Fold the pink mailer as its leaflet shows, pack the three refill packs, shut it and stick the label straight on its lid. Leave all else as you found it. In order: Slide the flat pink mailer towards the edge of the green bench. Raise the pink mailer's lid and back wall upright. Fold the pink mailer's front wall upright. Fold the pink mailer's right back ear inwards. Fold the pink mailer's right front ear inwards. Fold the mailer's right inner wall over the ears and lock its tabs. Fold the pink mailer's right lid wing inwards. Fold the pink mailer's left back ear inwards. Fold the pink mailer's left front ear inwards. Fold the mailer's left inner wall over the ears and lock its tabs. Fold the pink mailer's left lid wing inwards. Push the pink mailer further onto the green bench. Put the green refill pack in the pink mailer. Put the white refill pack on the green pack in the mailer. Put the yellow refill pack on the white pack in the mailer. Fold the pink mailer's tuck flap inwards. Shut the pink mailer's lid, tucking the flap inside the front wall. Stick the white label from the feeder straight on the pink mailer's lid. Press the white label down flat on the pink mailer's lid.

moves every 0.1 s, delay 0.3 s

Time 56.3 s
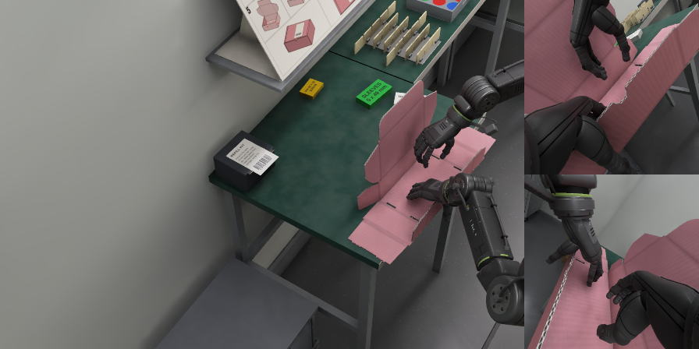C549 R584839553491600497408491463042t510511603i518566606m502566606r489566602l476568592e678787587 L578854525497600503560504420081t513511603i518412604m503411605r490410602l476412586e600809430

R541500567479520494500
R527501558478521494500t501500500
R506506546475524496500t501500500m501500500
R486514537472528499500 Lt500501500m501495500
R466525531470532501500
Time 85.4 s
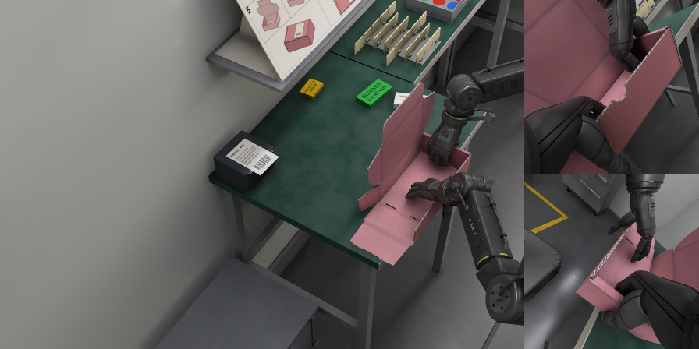C549 R594853561517596520436526428005t513531603i517548604m504550604r490551602l477551592e670791581 L577854525497600503560504420081t513510603i518411604m504410605r490410602l476412586e599809430

Rt502512496 Lt499501500
Rl500499500
hold
Rt501512496
R501504500499500501500t501507498i500498499m500499500r500499500 Lt500499500
R501504501495500504500t500501500i500499500m500499500r500499500
R502502501492500507500t500499500i500501500m500501500r500501500l500501500
R502500502490501509500t500499500i500502500m500502500r500502500l500502500 Lt501500500m501515503
R502497502489501510500t500498500i500503500m500503500r500503500l500503500
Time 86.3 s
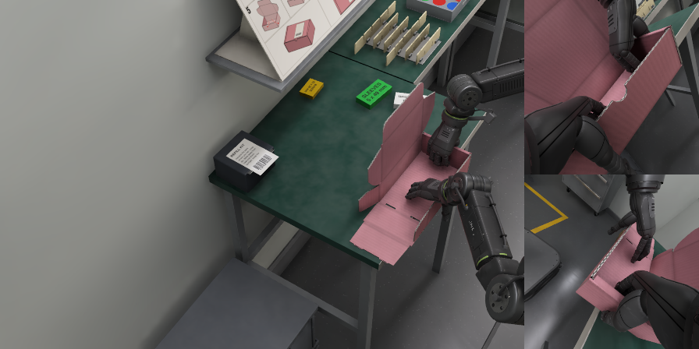C549 R594853561517597519435525428006t513530604i518548604m504550604r489551602l477549592e671791581 L577854525497600503560504420081t512510603i518411604m504411605r490410602l476412586e599809430

R502495501489500510500t500497500i500503500m500503500r500503500l500503500
R502490501490500509500t500491500i500508501m500508501r500508500l501508500
R501484500493500506500t500486500i500514501m500514501r500511500l500517500
R501474500495500504500t500486501i500513501r500511500
R500464500497500502500t500491500i500509500r500508500l500510499 Lm501514503
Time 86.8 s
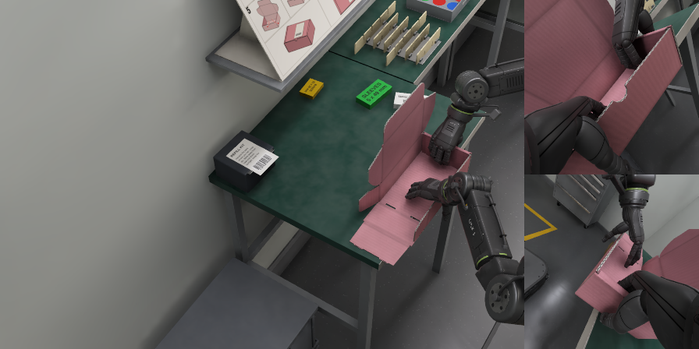C549 R594852561504600504433506426013t512527604i518552604m503554604r489554602l477553592e677792582 L577854526497600503560504420081t513510603i518411604m504411605r490410602l476412586e599809430

R501458501497503501500m500503500r500505500 Lt500499500
R502458503497510500500t500498500l500501500
R508462509496519498500 Lt499498500
R516466520495530496500
R523472529493538494500 Lt499498500
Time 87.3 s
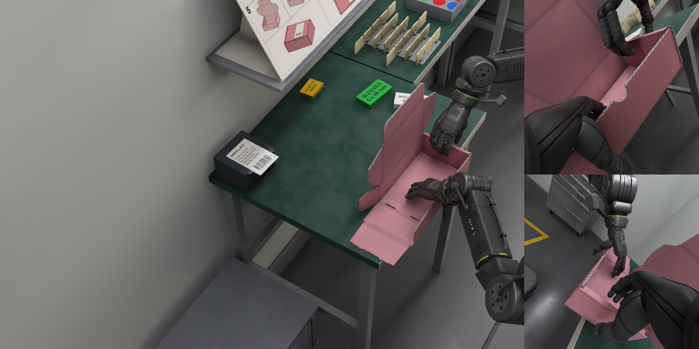C549 R594839562498600498432497427042t512512604i518567605m503567605r489567602l477570591e681790585 L577854526497600503560504420081t513510603i518411604m503411605r490410602l476412586e599809430

R524480533489541494500 Lt500498500m501513502
R521488533484540495500
R516495533477537497500
R511498533473535499500 Lt501499501
R506500534470534501500
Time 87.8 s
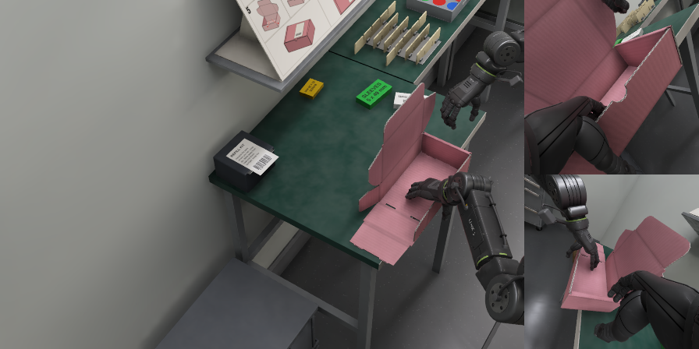C549 R602826571501599488406497467044t512511605i518567605m503567605r489568602l477570592e694784590 L577854526497600503560504420081t513507603i518411604m503411605r490410602l476412586e599809430

R500501534470533502500e516500496 Lm501512503
R494502532471533502500 Lt500500499
R481505528476528501500 Lt500500499
R461509522485518501500
R453510515 Lt500502500
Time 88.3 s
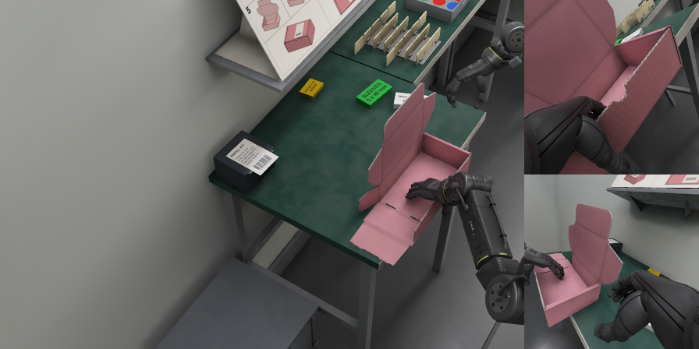C549 R605825583489588454401495514044t512511605i518567605m503567605r489568602l477570592e706783590 L577854526497600503560504420081t513506604i518411604m503411605r490410602l476412586e599809430

R463507507499502500500 Lt500503501
Lt500503501
Lt499503500
hold
Lm501512503
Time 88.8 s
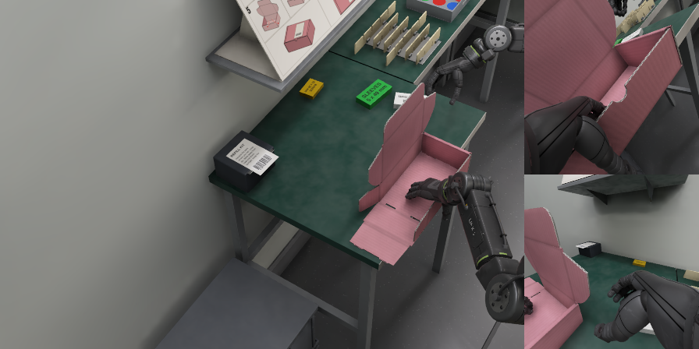C549 R591827592474576440408500540044t512511605i518567605m503567605r489568602l477570592e695788587 L577854526497600503560504420081t513509603i518411604m503411605r490410602l476412586e600808430

R496500494
R490500484
R490500474
R498500469501499500500
R511500470503499499500
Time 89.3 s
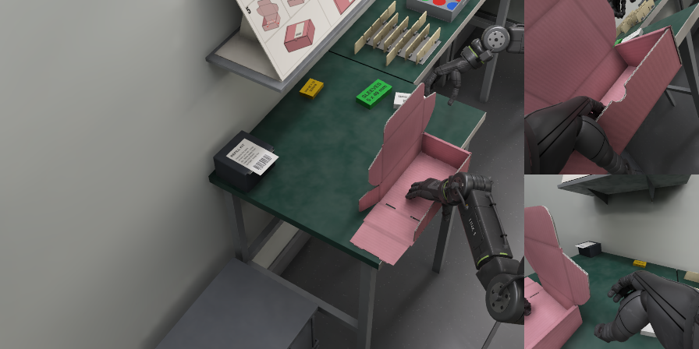C549 R590827591474576441408500540044t512511605i518567605m503567605r489568602l477570592e694788587 L577854526497600503560504420081t513511603i518411604m503411605r490410602l476412586e600808430

R520500472506500499500
R522500470512500498500
R516499466519499497500
R506497463526498497500 Lt500499500m501511502
R494494462532497497500
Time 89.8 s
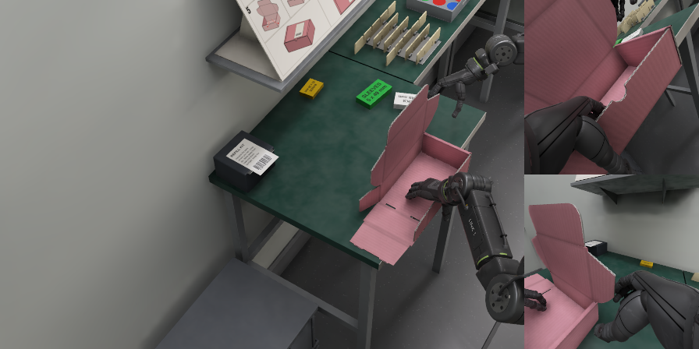C549 R592827579475579445408499539044t512511605i518568605m503567605r489568602l477570592e697789586 L577854526497600503560504420081t513511603i518411604m503411605r490410602l476412586e600808430

R483493464534499499500i501497501 Lm502511502
R475494468534503501500
R470497473531508504500 Lt500499500m502510503
R467501480526514507500i501500500
R465505487520518509500i501501500
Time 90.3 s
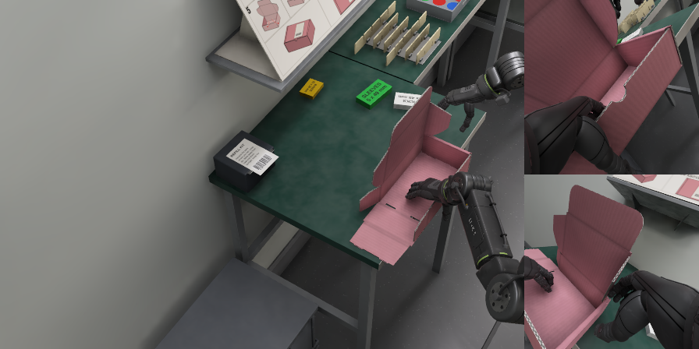C549 R593826566479596481407487535043t512511605i517567605m503567605r489568602l477570592e698793583 L577854526497600503560504420081t513510603i518411604m503411605r490410602l476412586e599809430

R463509495515521511500i501502500 Lt500501500
R468509499510518510500i501503499
R479507500506512507500
Ri500501500m501503501
hold
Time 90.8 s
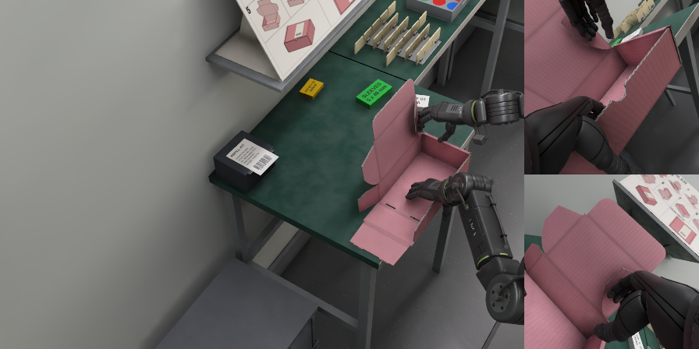C549 R580827561470594515418466546042t512511605i518566606m503566605r489568602l477570592e684806566 L577854525497600503560504420081t513509603i518411604m503410605r490410602l476412586e600809430

Rm501504501
Ri499500500m500504500
Rm500504500
Ri499501500m500505500
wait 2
R514498505494491494500i501500500m500505500e514490524 Lm501512503
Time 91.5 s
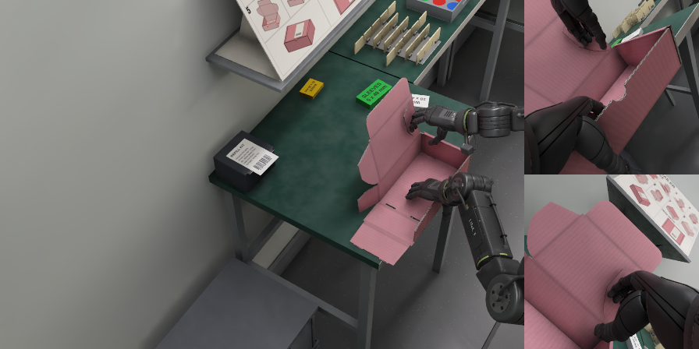C549 R575828561466591524426458552043t512511605i517567605m503566605r489568602l477570592e680808560 L577854525497600503560504420081t513510603i518411604m504410605r490410602l476412586e600808430

R529495507489482490500
R541491507484476487500m500504500
R544490502480476488500 Lm500512503
R544489496476481491500
R541490491473488493500m500497500
R528492492479494496500
